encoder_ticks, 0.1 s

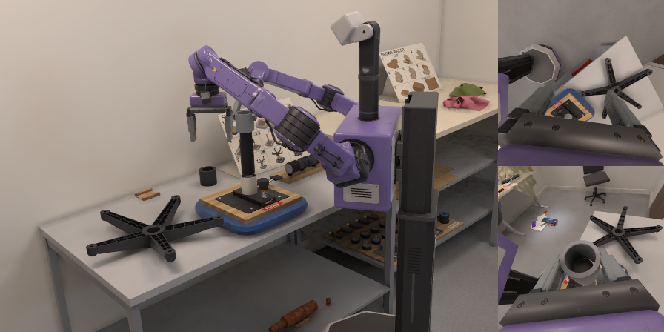R joints 96 52 110 96 108 85 -66, 499 -83 1076, 0 82 -57, 100 0 0, 65. L joints 160 52 49 87 4 -145 4, 440 344 1134, 0 0 -100, 98 17 0, 94. Torso joints 611. Base. Camera -206 1754 1600, 33 -88 -34, -94 -34 -6
3135,2635,3303,3146,3280,3015,1301,65,3866,2640,2606,3036,2096,402,2096,94,611,0,0,2048

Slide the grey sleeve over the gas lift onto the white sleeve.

3069,2668,3289,3195,3282,2952,1284,62,3866,2639,2606,3036,2095,403,2096,94,612,0,0,2048
